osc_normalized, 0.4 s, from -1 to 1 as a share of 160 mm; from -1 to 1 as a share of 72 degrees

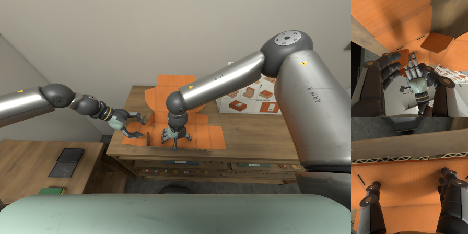R 417 -3 19, 13 2 -99, 4 100 2, 126, tips 0 -76 145, 23 74 146, 0 74 146, -23 74 146. L 432 178 102, 6 -63 -78, 84 -38 38, 38, tips 0 29 145, 23 -28 147, 0 -27 147, -23 -28 147. Base. Head 0 53. Camera 125 2 596, 60 0 -80, 0 -100 0

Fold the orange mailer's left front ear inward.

[0.000, 0.000, 0.000, 0.000, 0.000, 0.000, -1.00, 0.000, 0.000, 0.000, 0.000, 0.000, 0.000, 0.000, 0.000, 0.000, 0.000, 0.000, 0.000, 0.131, -0.035, 0.161, 0.141, 0.276, 0.501, 0.39, 0.000, 0.000, 0.000, 0.000, 0.000, 0.000, 0.000, 0.000, 0.000, 0.000, 0.000, 0.000, 0.000, 0.000, 0.000, 0.000, 0.000]
